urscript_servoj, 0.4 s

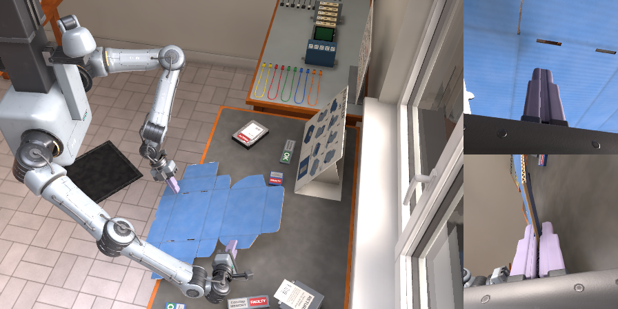R joints 63 31 -100 27 8 79 -42, 658 -253 857, 17 96 -24, 30 -29 -91, 7. L joints 93 15 -131 119 -37 -44 84, 400 19 798, 45 -26 -85, 88 -2 47, 0. Torso joints 383. Base. Camera 729 -1125 2310, -6 67 -74, 100 9 0
servoj([1.0989, 0.5392, -1.7446, 0.4640, 0.1313, 1.3757, -0.7384]) # right
rq_move(237) # right
servoj([1.6179, 0.2678, -2.2787, 2.0795, -0.6435, -0.7720, 1.4738]) # left
rq_move(255) # left
set_torso([0.383])
set_base([0.000, 0.000, 0.0000])

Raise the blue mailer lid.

servoj([1.0997, 0.5430, -1.7442, 0.4691, 0.1336, 1.3701, -0.7362]) # right
rq_move(255) # right
servoj([1.6208, 0.6921, -2.1772, 1.9576, -0.5488, -0.2360, 1.0204]) # left
set_base([0.000, 0.000, -0.0002])
